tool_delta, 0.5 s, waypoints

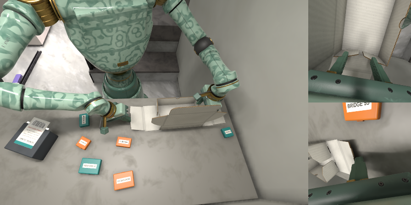R -70 664 274, 54 84 6, -83 55 -9, 0. L 273 610 319, -9 100 -2, -8 2 100, 58. Base. Camera 685, 7 87 49, 100 -8 0

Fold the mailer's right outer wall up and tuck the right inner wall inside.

R500453504503506496500 L499501509499500500501 B500500500
